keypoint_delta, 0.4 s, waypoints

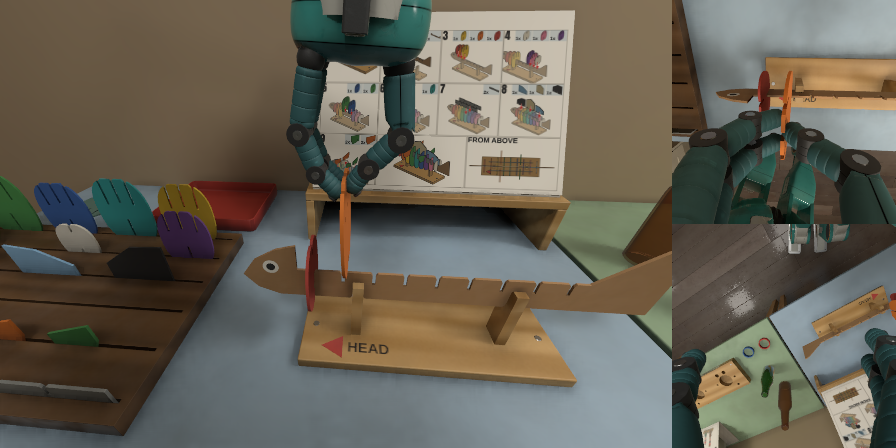R 276 -201 -15, 0 100 0, -85 0 53, 126, tips 0 -75 146, 12 74 147, -12 74 147. L 9 92 224, -6 100 1, 99 6 -12, 0, tips 0 7 145, 12 -7 146, -12 -7 147. Base. Head 32 32. Camera 284, 0 53 85, 100 0 0

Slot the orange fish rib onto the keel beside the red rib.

R500500500 L505527502490499497490498497t500486493i500511495m500512495 B500500500 E499500
